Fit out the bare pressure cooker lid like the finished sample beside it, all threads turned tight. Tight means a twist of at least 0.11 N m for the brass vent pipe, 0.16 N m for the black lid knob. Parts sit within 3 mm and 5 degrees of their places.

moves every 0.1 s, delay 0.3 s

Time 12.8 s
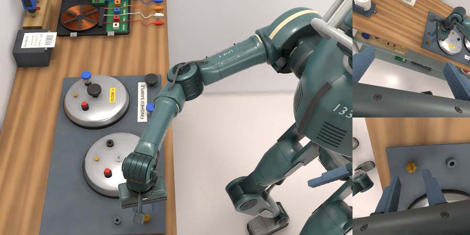C553 R473760378500600500403500476036e502711447 L556671332426567504490483598110e655673303

R500510500500494500500
R500510500
R500510500
R500510500
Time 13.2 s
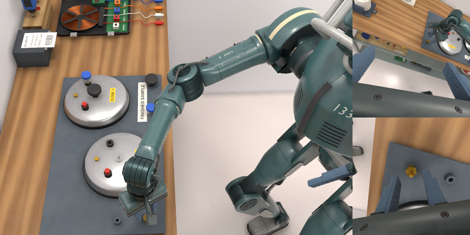C553 R473765378500600500414500449036e502712447 L556671332426567504490483598110e655673303

R500510500
R500509500
R500506500
hold
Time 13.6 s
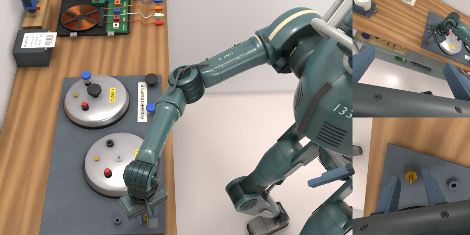C553 R473768378500600500414500448036e503714447 L556671332426567504490483598110e655673303

hold
hold
R500499500500500500472
hold
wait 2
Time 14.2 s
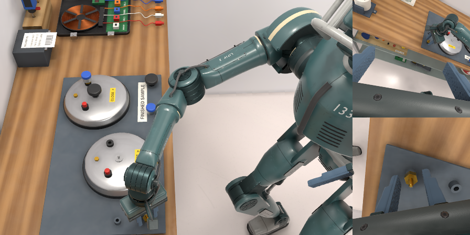C553 R473771378500600500414500449036e503715447 L556671332426567504490483598110e655673303

hold
hold
R500495500
R500486500
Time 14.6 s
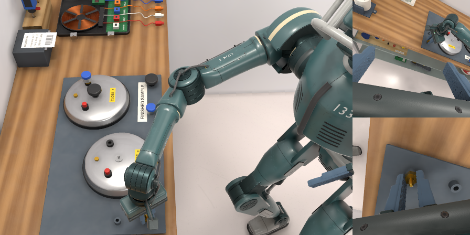C553 R473771378500600500414500449017e503715447 L556671332426567504490483598110e655673303

R496474506500495500500
R490465519500488500500
R483467533500480500500
R477480545500470500500
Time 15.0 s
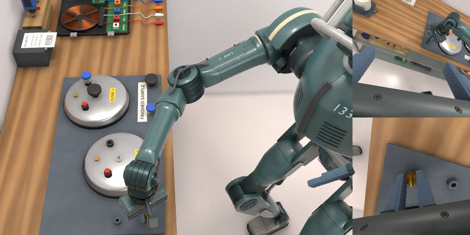C553 R473767378500600500415500448017e503714447 L556671332426567504490483598110e655673303

R474492551500463500500e491498541
R472498554500460500500
R472500554500459500500
R472500554500459500500
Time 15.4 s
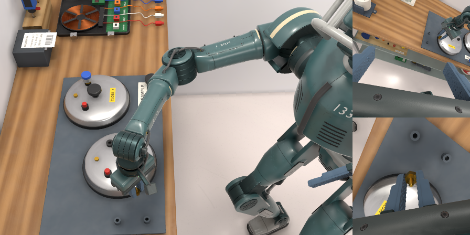C553 R467756390500600500432500427017e498708458 L556671332426567504490483598110e655673303

R472500554500460500500
R472501553500462500500
R476502547500468500500
R482504535500478500500
